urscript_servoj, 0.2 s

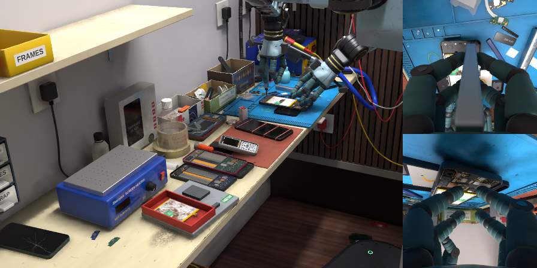R joints 32 47 -85 123 1 -48 -36, 378 -26 44, 54 46 -70, -65 76 0, 14, tips 19 -15 131, 19 15 131, -19 15 131, -19 -14 131. L joints 89 -1 -118 67 -79 66 -15, 485 -27 82, 0 3 -100, 17 -98 -3, 7, tips 18 13 131, 19 -10 131, -19 -5 130, -19 6 130. Torso joints 697. Base. Camera -528 1255 645, 66 -62 -42, -70 -71 -5
servoj([0.5634, 0.8123, -1.4770, 2.1423, 0.0159, -0.8449, -0.6250]) # right
rq_move(223) # right
set_thumb([0.019, -0.015, 0.131]) # right
set_index([0.019, 0.015, 0.131]) # right
set_middle([-0.019, 0.015, 0.131]) # right
set_ring([-0.019, -0.014, 0.131]) # right
servoj([1.5607, -0.0176, -2.0564, 1.1619, -1.3874, 1.1488, -0.2549]) # left
rq_move(239) # left
set_thumb([0.018, 0.013, 0.131]) # left
set_index([0.019, -0.010, 0.131]) # left
set_middle([-0.019, -0.005, 0.130]) # left
set_ring([-0.019, 0.006, 0.130]) # left
set_torso([0.697])
set_base([0.000, 0.000, 0.0000])

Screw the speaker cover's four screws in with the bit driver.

servoj([0.5585, 0.8058, -1.4795, 2.1243, 0.0104, -0.8380, -0.6220]) # right
rq_move(217) # right
set_thumb([0.020, -0.016, 0.131]) # right
set_index([0.019, 0.018, 0.132]) # right
set_ring([-0.019, -0.015, 0.131]) # right
servoj([1.5409, -0.0950, -2.0618, 1.0321, -1.3352, 1.1691, 0.3533]) # left
rq_move(255) # left
set_thumb([0.018, -0.003, 0.125]) # left
set_index([0.020, 0.016, 0.116]) # left
set_middle([-0.019, 0.015, 0.118]) # left
set_ring([-0.019, -0.016, 0.118]) # left
